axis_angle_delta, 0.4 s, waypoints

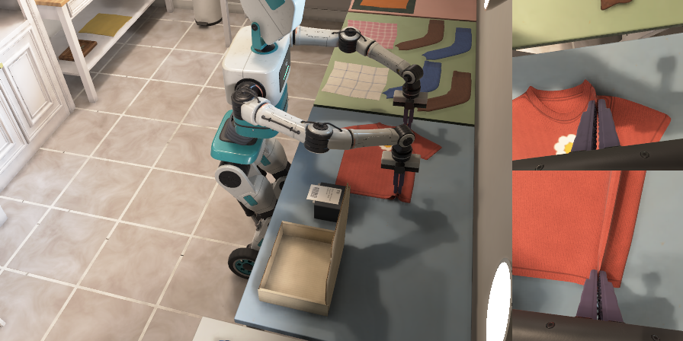R 611 -254 37, 5 0 -100, 100 -6 5, 3. L 633 118 37, 5 0 -100, 100 -6 5, 5. Base. Camera 508 -1650 1452, -22 69 -69, 97 23 -7

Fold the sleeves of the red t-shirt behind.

right position: 0.0 0.0 3.9; rotation: -0.09 -1.00 -0.01 4.0; gripper: 0.0
left position: -0.1 0.1 3.9; rotation: -0.06 -1.00 0.00 3.9; gripper: 0.7
base: 0.0 0.0 0.0
